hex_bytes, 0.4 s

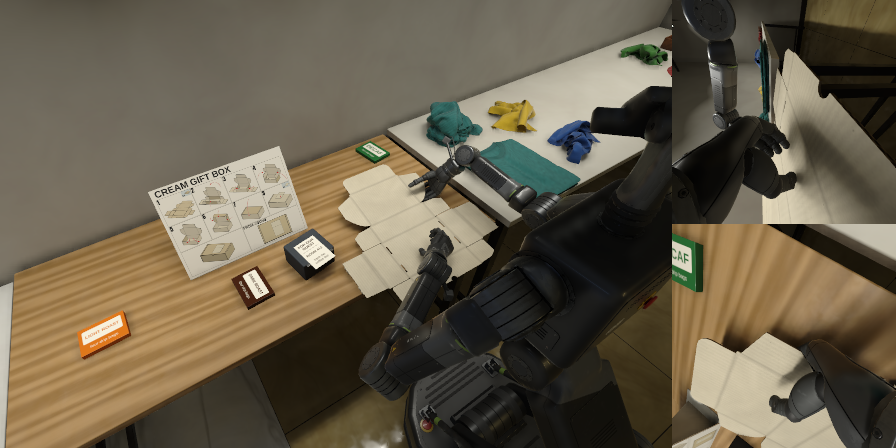R 240 888 1027, -94 23 -25, 14 93 34, 36, tips 15 21 124, 21 72 125, 4 72 125, -12 73 122, -28 75 109. L 263 924 775, -32 63 71, -85 14 -50, 35, tips 12 -22 124, 21 -72 125, 4 -72 125, -12 -73 122, -28 -75 109. Base. Camera 943, -3 72 69, 100 4 0

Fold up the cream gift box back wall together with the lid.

7F57F17FB8008008009E7800800800800800800800800800800800800800800800841810843800800800A18823803804800800800800800800800800800800800800800800800
